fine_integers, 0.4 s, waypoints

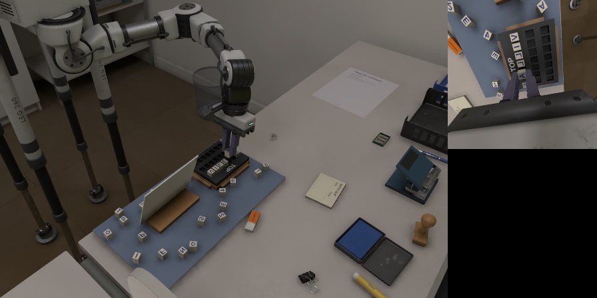R 722 100 831, -1 -14 -99, -100 9 0, 15. Camera 1153 -535 1494, -44 62 -65, 81 58 1
72211,9991,83120,20441,-22439,1522,1496

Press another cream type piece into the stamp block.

72273,9942,82584,20494,-22403,1558,0
